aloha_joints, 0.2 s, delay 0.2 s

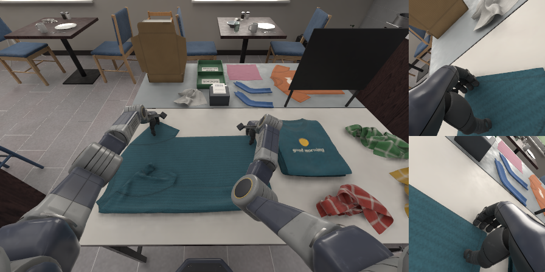R joints -17 50 53 49 -22 -51 -27, 687 -231 817, 1 0 -100, 100 0 1, 49, tips 15 15 125, 21 78 126, 4 79 126, -13 80 122, -28 82 110. L joints 10 67 -46 8 48 -34 -6, 757 261 817, 2 0 -100, -100 0 -2, 66, tips 14 -6 124, 21 -87 125, 4 -87 125, -12 -88 122, -28 -90 109. Torso joints 609. Base. Head 0 48. Camera 114 1 1469, 67 0 -74, 0 -100 0
[0.171, 1.170, -0.810, 0.139, 0.845, -0.601, -0.109, 0.69, 0.014, -0.006, 0.124, 0.021, -0.087, 0.125, 0.004, -0.087, 0.125, -0.012, -0.088, 0.122, -0.028, -0.090, 0.109, -0.291, 0.879, 0.923, 0.853, -0.383, -0.890, -0.466, 0.51, 0.015, 0.015, 0.125, 0.021, 0.078, 0.126, 0.004, 0.079, 0.126, -0.013, 0.080, 0.122, -0.028, 0.082, 0.110, 0.609, 0.000, 0.000, 0.000, -0.001, 0.836]

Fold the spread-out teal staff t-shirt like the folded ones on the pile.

[0.140, 1.190, -0.784, 0.063, 0.874, -0.571, -0.160, 0.70, 0.015, -0.007, 0.124, 0.021, -0.087, 0.125, 0.004, -0.087, 0.125, -0.012, -0.088, 0.122, -0.028, -0.090, 0.110, -0.286, 0.879, 0.922, 0.837, -0.385, -0.877, -0.463, 0.51, 0.015, 0.015, 0.125, 0.021, 0.079, 0.126, 0.004, 0.080, 0.126, -0.013, 0.080, 0.122, -0.028, 0.082, 0.110, 0.609, 0.000, 0.000, 0.000, 0.000, 0.836]
